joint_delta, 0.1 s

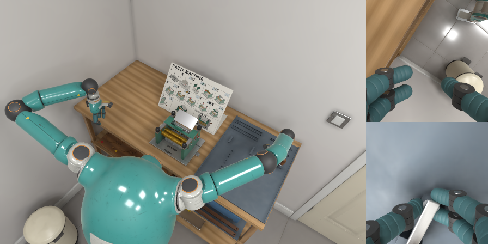R joints 96 76 -122 49 -48 66 149, 500 -604 30, 1 0 -100, 98 20 0, 6, tips 0 -11 145, 12 12 147, -12 12 147. L joints 102 103 -75 128 -68 90 -118, 332 331 200, 0 -1 -100, -97 -24 0, 30, tips 0 24 145, 12 -24 147, -12 -23 147. Torso joints 469. Base. Camera -371 -264 1249, 62 13 -78, 29 -96 6

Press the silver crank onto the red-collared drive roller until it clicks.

R520511500507494516503494t500522488i500483492m500481492 L500501500500500500499501t500500500i500500500m500500500 B500500500
